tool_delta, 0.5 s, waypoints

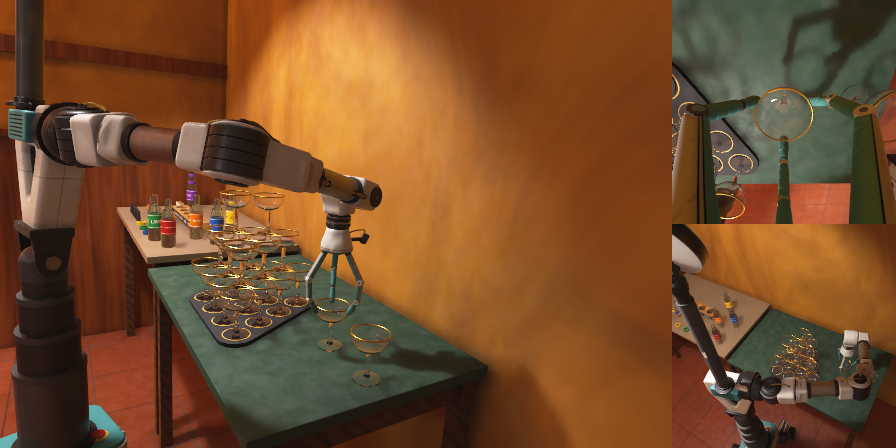R 20 427 1046, 0 100 0, 1 0 -100, 79, tips 0 -46 199, 40 23 199, -39 23 199. Base. Camera 534, 1 20 98, 100 -7 0

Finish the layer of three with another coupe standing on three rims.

R486493448500500500485t500511499i485491497m514492498 B500500500
